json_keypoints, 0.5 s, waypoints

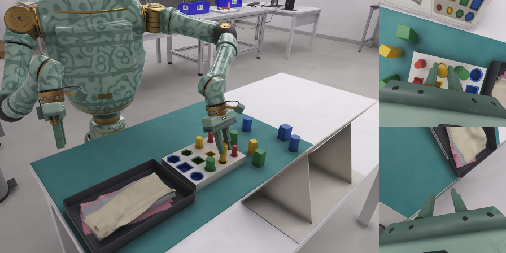R 496 -158 906, 34 0 -94, 94 0 34, 39. L 593 337 838, 32 13 -94, 37 -93 0, 23. Base. Camera 1296 -50 1367, -82 30 -49, 34 94 1
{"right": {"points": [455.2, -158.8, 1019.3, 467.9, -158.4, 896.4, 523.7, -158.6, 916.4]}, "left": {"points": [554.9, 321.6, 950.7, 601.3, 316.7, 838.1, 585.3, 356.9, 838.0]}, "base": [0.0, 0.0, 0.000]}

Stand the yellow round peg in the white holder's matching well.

{"right": {"points": [455.0, -158.7, 1019.4, 467.7, -158.3, 896.4, 523.4, -158.5, 916.5]}, "left": {"points": [554.6, 320.0, 939.3, 596.7, 325.8, 826.6, 589.2, 344.6, 826.6]}, "base": [0.0, 0.1, 0.000]}
